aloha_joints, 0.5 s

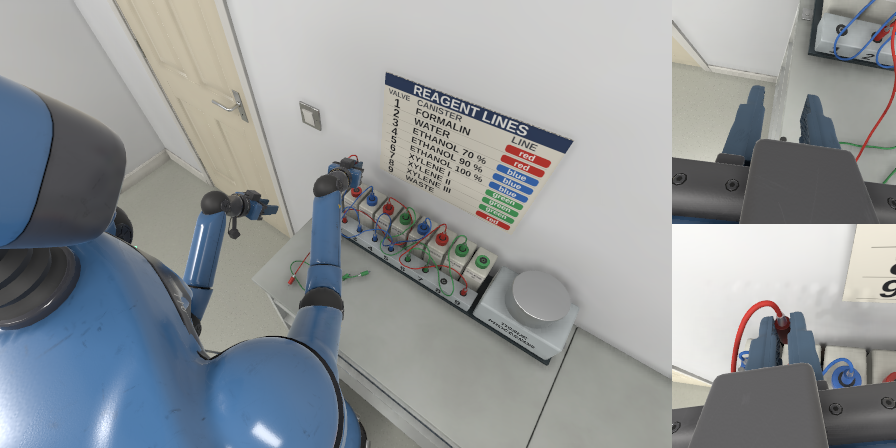R joints -36 35 67 -27 -45 31, 717 165 280, 85 22 -47, 25 -97 0, 12. L joints 26 -12 127 18 -77 -24, 467 330 206, 67 0 -74, 0 -100 0, 33. Torso joints 786. Base. Camera 106 -301 1065, 41 39 -82, 62 -78 -6
[0.449, -0.208, 2.224, 0.306, -1.343, -0.414, 0.36, -0.637, 0.606, 1.177, -0.479, -0.791, 0.535, 0.13, 0.786, 0.000, 0.000, 0.000]

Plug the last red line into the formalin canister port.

[0.450, -0.209, 2.225, 0.306, -1.343, -0.415, 0.36, -0.644, 0.582, 0.997, -0.615, -0.617, 0.710, 0.00, 0.786, 0.000, 0.000, 0.000]
